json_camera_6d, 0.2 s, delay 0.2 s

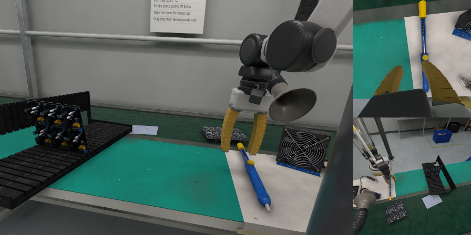R 171 91 512, -10 95 31, 99 11 -3, 55. Camera 282, 6 -96 -26
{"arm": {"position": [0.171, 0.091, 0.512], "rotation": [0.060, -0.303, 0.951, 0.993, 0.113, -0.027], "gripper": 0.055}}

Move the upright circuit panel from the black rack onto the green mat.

{"arm": {"position": [0.096, 0.066, 0.506], "rotation": [-0.159, -0.467, 0.870, 0.966, 0.110, 0.236], "gripper": 0.051}}
